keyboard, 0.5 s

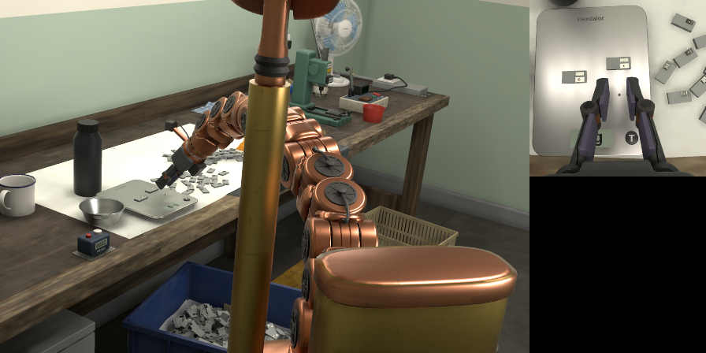R -197 678 1771, -55 77 33, 52 0 85, 20. Camera 1488, 3 34 94, 100 -9 0

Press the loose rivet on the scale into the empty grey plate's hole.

> d1 f10 w1 x10
